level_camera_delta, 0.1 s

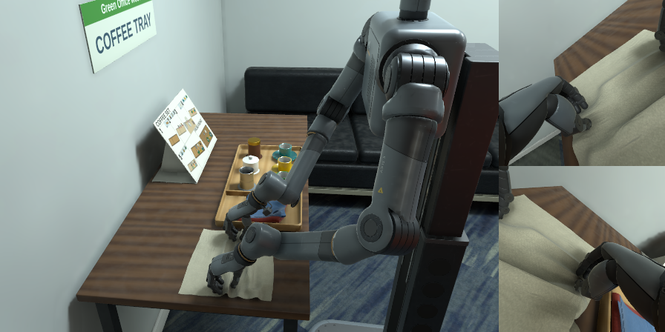R -52 853 1047, -1 100 -5, -99 0 13, 9, tips 17 37 122, 25 61 123, 6 63 123, -14 60 121. L -82 851 840, 1 100 6, 99 0 -12, 19, tips 16 -27 124, 25 -62 125, 6 -63 124, -14 -60 121. Base. Camera 868, -1 49 87, 100 2 0

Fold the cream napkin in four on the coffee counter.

R501504500500500499497t500501500i500499500m500498501r500499500 L500503499500500500491t501495500i500505500m500504501r501506499 B500500500
